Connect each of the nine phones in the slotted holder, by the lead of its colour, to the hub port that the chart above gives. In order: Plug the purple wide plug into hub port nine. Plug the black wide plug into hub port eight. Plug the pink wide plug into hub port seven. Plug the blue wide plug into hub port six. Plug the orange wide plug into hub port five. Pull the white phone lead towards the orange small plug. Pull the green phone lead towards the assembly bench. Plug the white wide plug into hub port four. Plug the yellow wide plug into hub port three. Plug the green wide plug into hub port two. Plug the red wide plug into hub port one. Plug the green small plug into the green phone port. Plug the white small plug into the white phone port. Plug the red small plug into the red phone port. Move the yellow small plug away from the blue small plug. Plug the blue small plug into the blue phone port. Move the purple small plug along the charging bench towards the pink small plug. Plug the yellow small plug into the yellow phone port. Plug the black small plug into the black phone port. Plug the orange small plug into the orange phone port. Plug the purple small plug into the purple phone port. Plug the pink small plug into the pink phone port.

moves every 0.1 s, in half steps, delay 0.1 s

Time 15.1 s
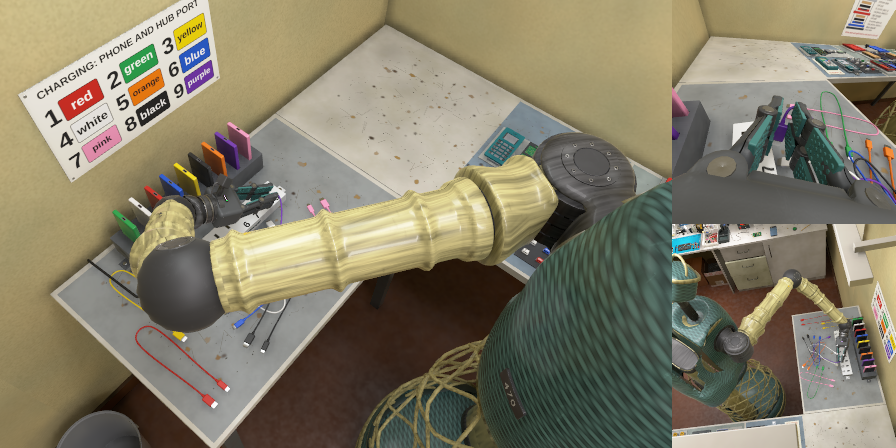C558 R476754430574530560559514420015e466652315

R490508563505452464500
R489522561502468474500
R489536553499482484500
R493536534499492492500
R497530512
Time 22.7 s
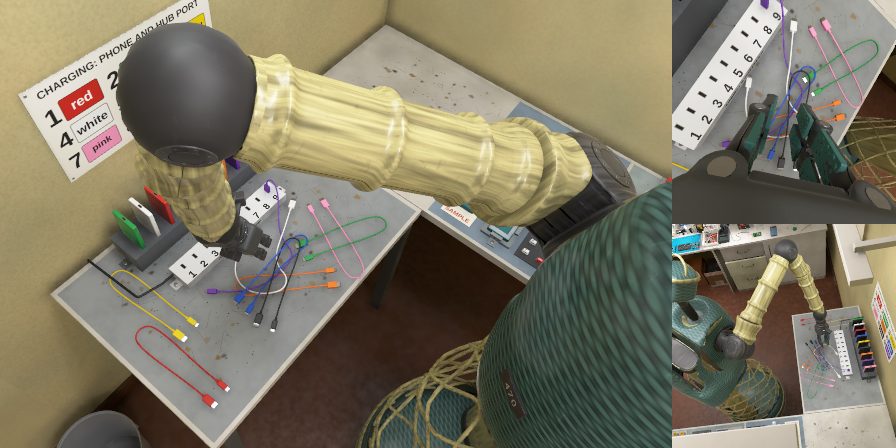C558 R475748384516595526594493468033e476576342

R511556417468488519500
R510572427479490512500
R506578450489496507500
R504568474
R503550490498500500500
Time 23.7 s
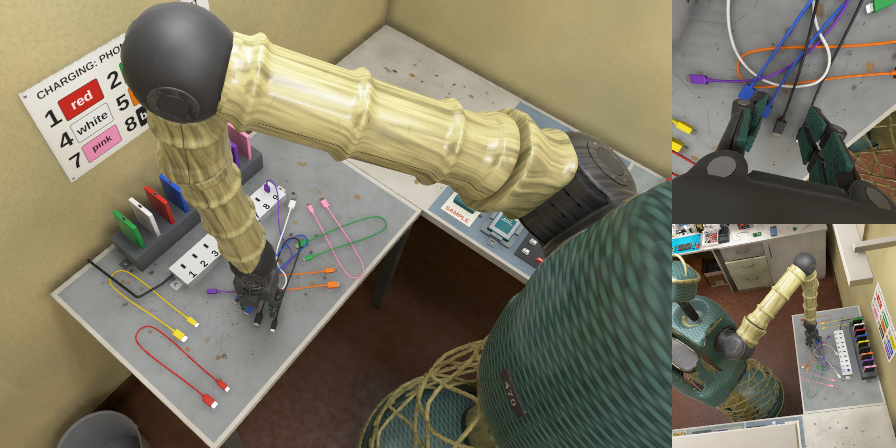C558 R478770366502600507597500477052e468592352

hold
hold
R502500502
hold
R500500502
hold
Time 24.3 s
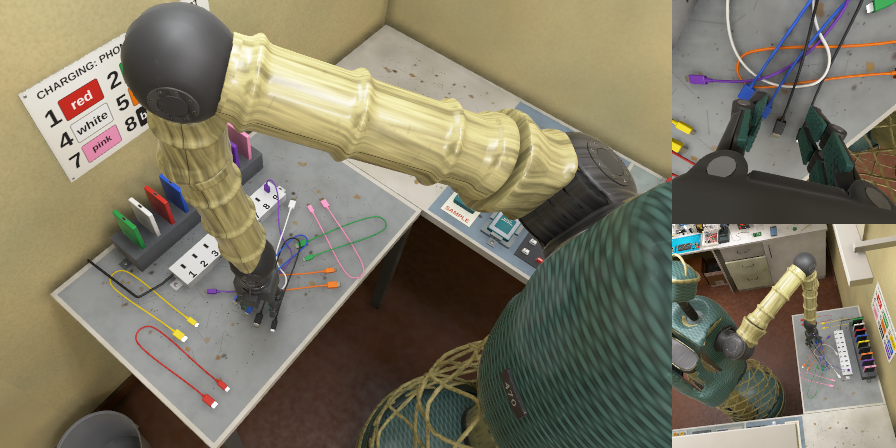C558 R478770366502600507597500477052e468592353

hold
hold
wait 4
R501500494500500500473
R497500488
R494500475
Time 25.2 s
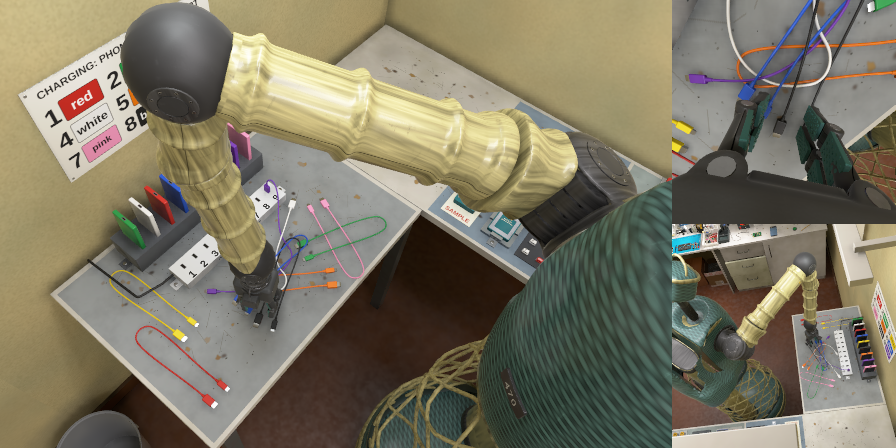C558 R478770365502600507597500477026e468592352

R493500465
R490500457
R488502449498502502500
R489506447
R488510449498502500500
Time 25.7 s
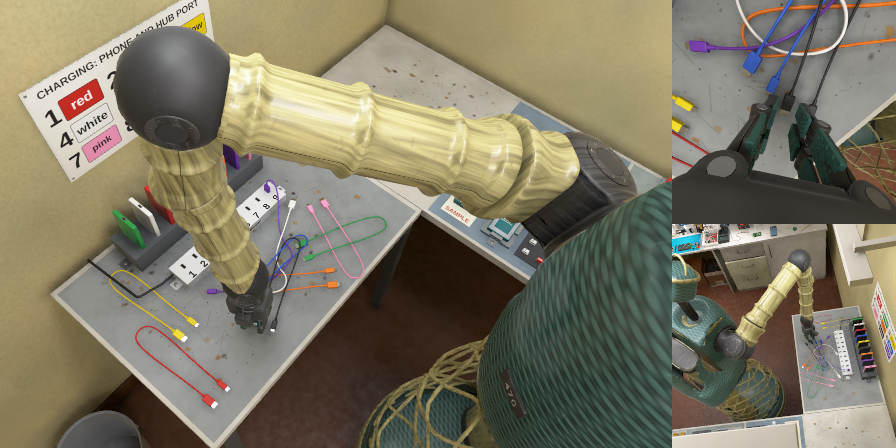C558 R475771354501600506597500476025e468593341

R490518451496504502500
R495524463494506501500
R504524496494504501500e488524543
R509518531496502502500e488520565
R514510549e492512566
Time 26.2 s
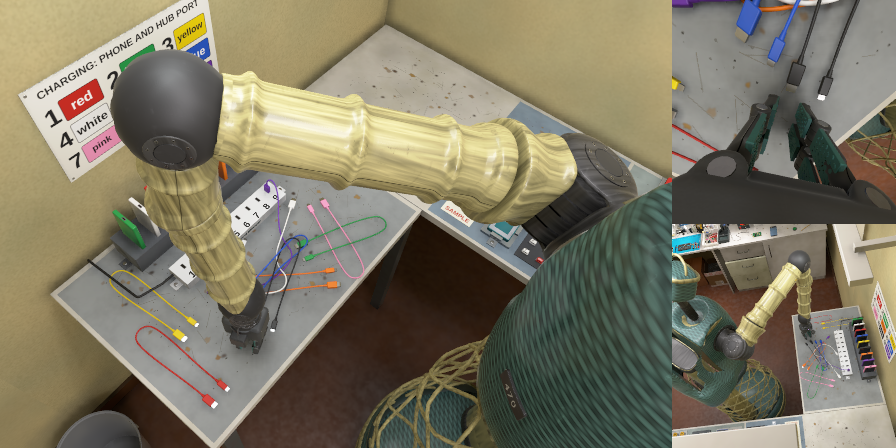C558 R475776349501600503596500473025e466598345

R516504552e495506558
R516500550e497502554
R516498552e499502552
R514500547e500502544
R511502539e501502536
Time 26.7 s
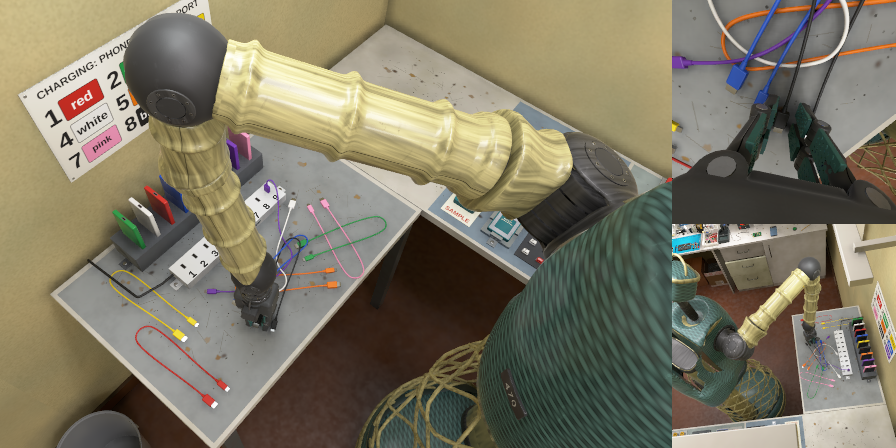C558 R479777363500600502596500473025e466599360

R506502525e502504526
R503504512500500500487e499504510
R501504506
R498504504
hold
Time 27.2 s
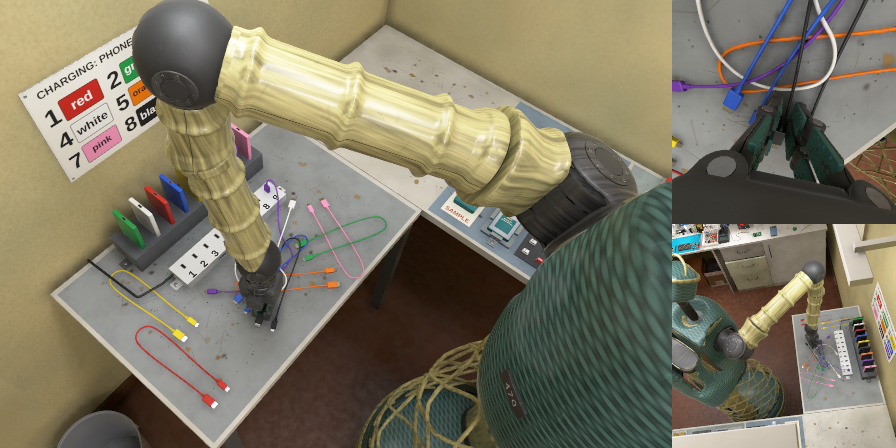C558 R480777367501600501596500473015e466599365

hold
hold
hold
R494492501502502500490
R488480503
R477460510
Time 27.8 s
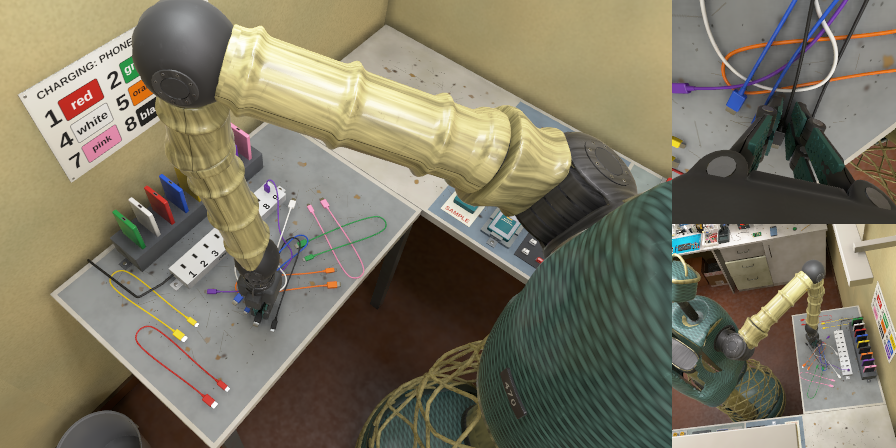C558 R478775367501600502596500472015e466597364

R466444523504500496500
R458438546515500487500
R452440566528500478500
R456450570539500469500e505496354
R464460571547502464500e498536337
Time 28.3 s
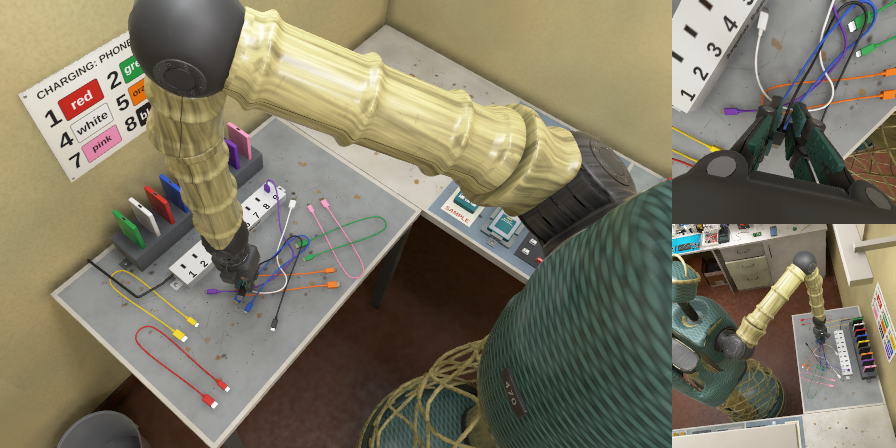C558 R467760381515597519595490471015e470586348

R471470574553504465500e496568341
R479476576553508467500e494594359
R489482579553512471500e494612381
R493486578555512473500e495628401
R499490576556510475500e497640417
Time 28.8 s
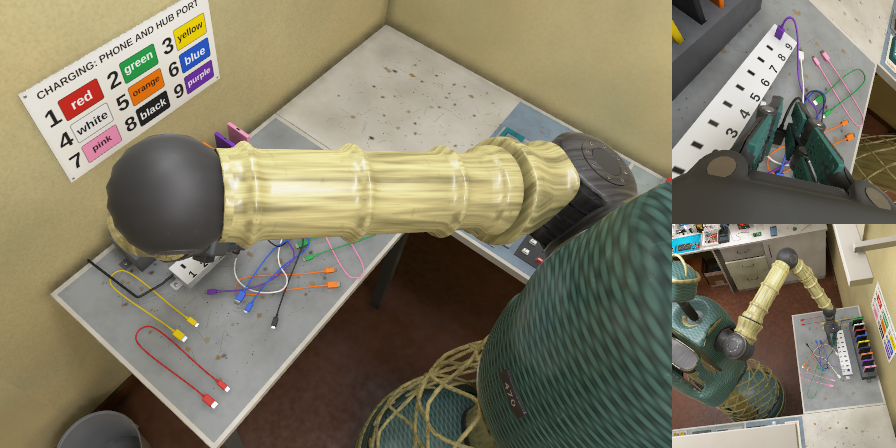C558 R463754402545570556587479455015e468610316

R503492577558510477500e499646438
R507494577558508479500
R509498577558508479500
R513502581558506483500
R518508588551504488500
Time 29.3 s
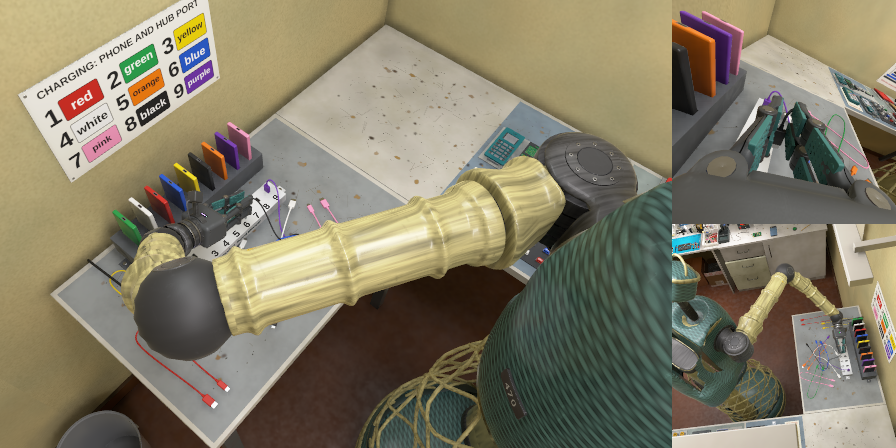C558 R464752423561524576579491439015e468649308

R521522580535502493500
R518534564518500500500
R513534537
R507526515
R502514502
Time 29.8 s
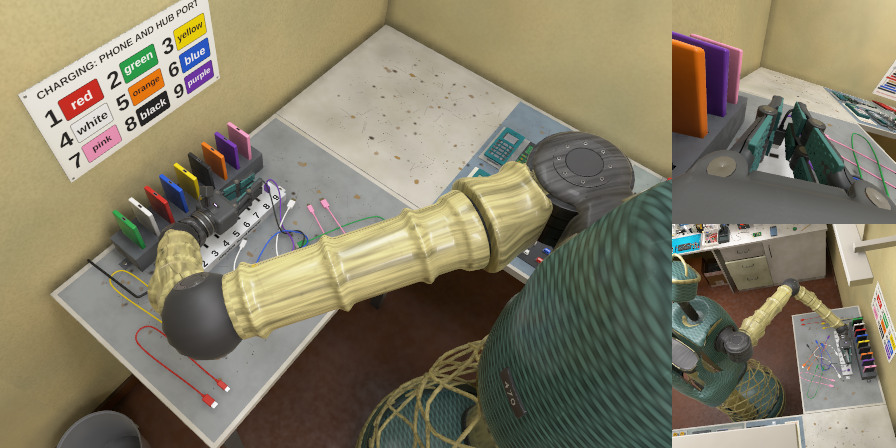C558 R468759437562509578578500438015e469667316

hold
hold
hold
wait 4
R500500498
hold
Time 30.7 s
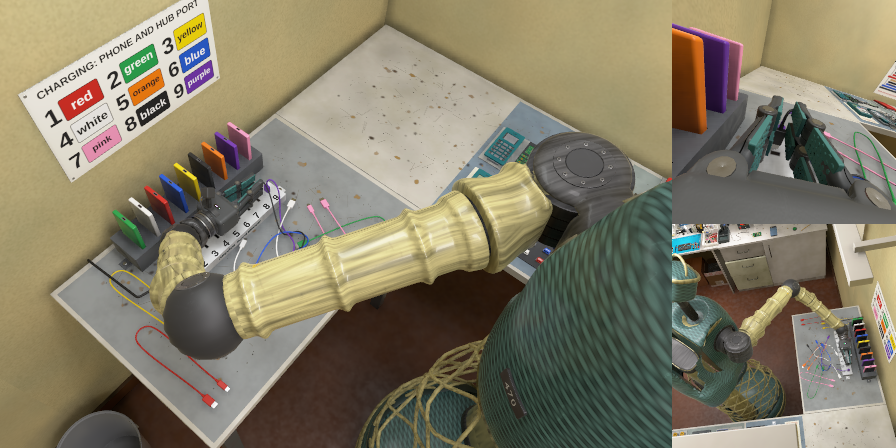C558 R468760437562510578578500438015e469668316

hold
R500498500
hold
R500500496502500500507
R503504490502500498500
R503508490
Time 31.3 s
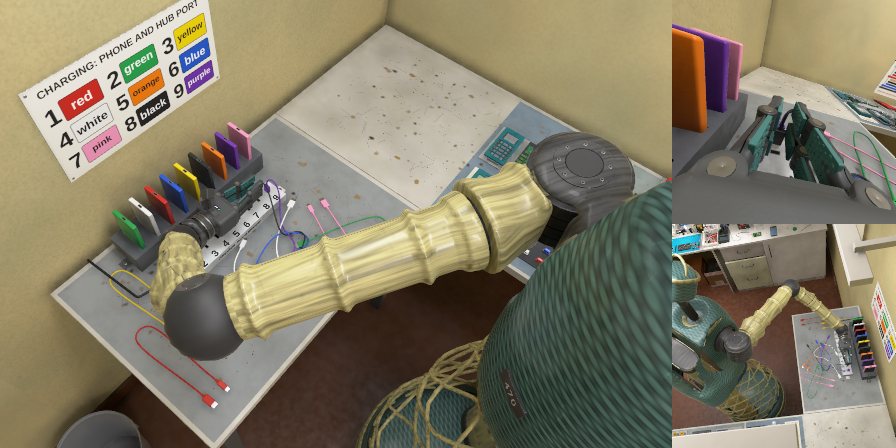C558 R468760436562509578578500438015e469669315

R502508496
R502506500
R502506502
R502506502
R502504502
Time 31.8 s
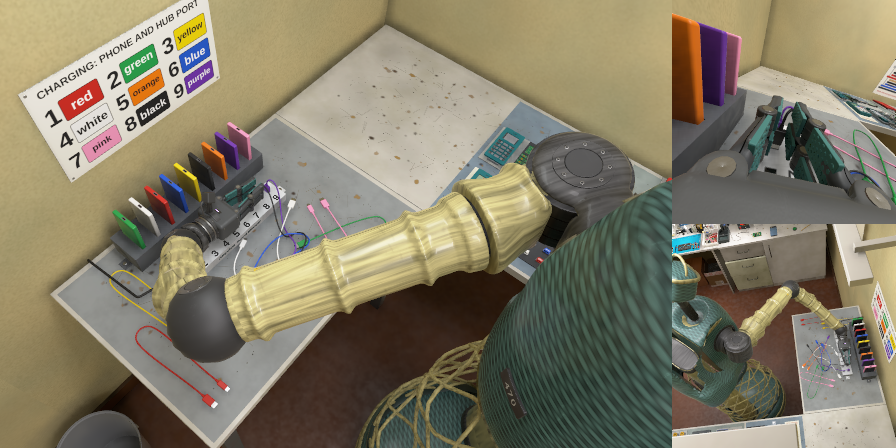C558 R468762436562508578578500438015e469670316

R502504500498500502500
R500504498496500504500e501494494
R498502496493500505500
R497502494492500505500
R497502494492500505500
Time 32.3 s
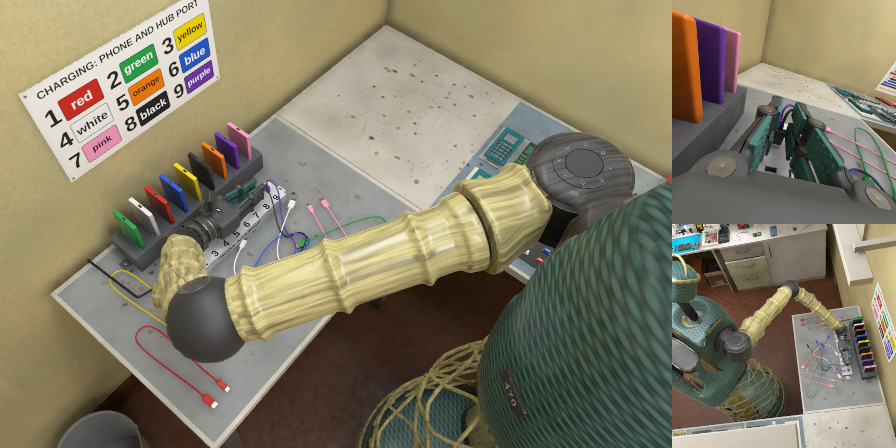C558 R468762436562513578578500438016e469668315

R497502494
hold
hold
hold
R498502496498500502490
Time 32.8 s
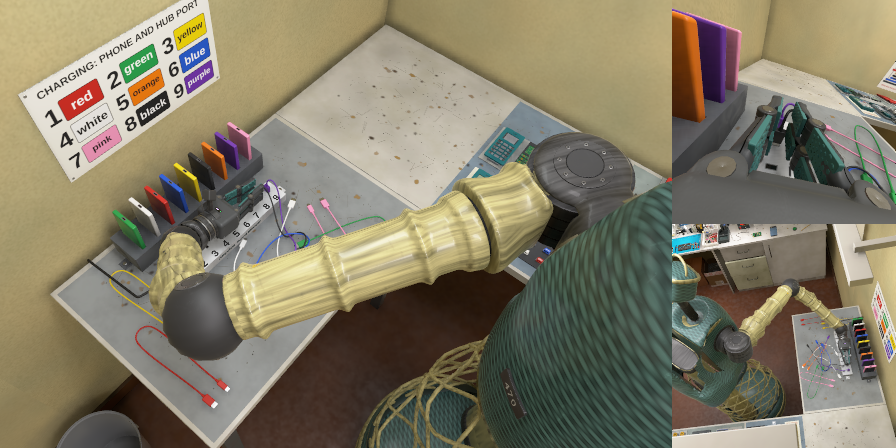C558 R468762436562514577578500438015e468667315

R500502498
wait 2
R500504498
hold
R500506498
R500514498
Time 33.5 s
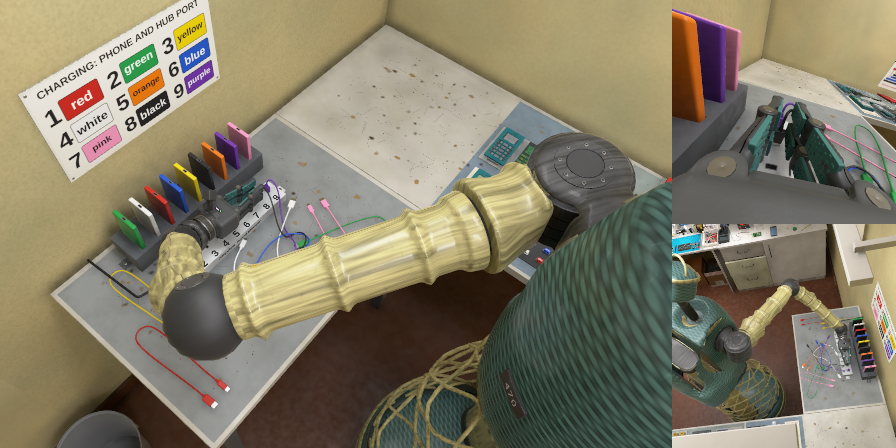C558 R468762436561515577578500438015e468667315

R500520498
R500528500
R500532500
hold
R500514498496500502500
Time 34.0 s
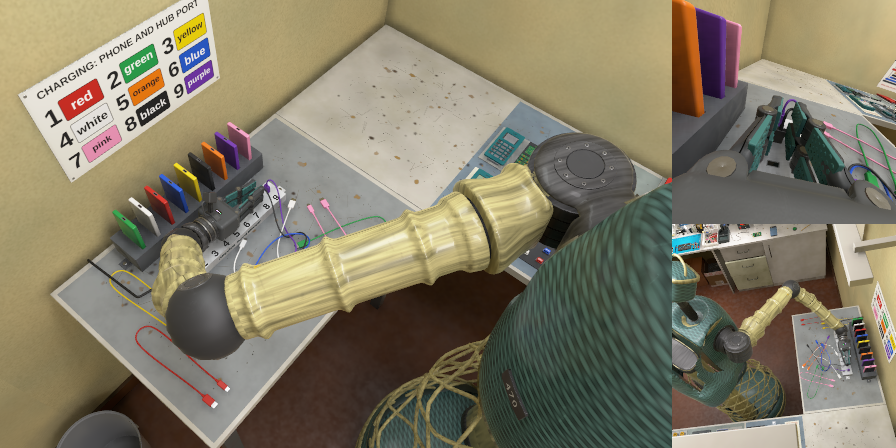C558 R468764436562513577578500438015e469669317

R500508498
R500504498
hold
hold
R500504496498500502513
